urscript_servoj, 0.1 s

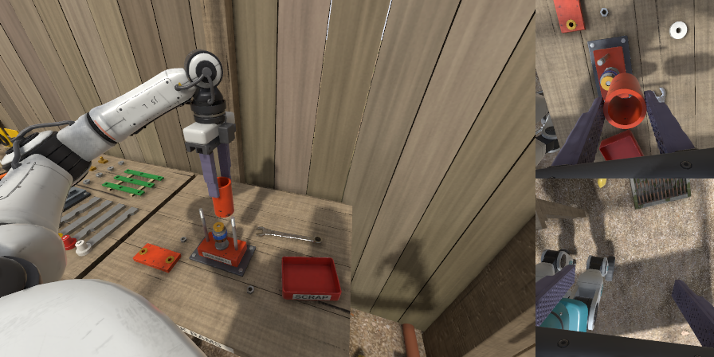R joints 129 62 -84 118 -52 115 -114, 300 -270 361, 0 0 -100, 0 -100 0, 128. L joints 74 74 -51 103 -88 115 -41, 399 425 231, -1 0 -100, 93 36 -1, 52. Torso joints 376. Base. Camera 138 57 543, 64 53 -56, 64 -77 0
servoj([2.2433, 1.0883, -1.4602, 2.0641, -0.9124, 2.0055, -1.9953]) # right
rq_move(0) # right
servoj([1.2997, 1.2933, -0.8906, 1.7988, -1.5413, 1.9997, -0.7155]) # left
rq_move(152) # left
set_torso([0.376])
set_base([0.000, 0.000, 0.0000])

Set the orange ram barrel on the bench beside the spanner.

servoj([2.2433, 1.0904, -1.4598, 2.0650, -0.9121, 2.0057, -1.9962]) # right
servoj([1.2568, 1.2027, -0.9346, 1.6434, -1.6606, 1.9212, -0.8140]) # left
rq_move(172) # left
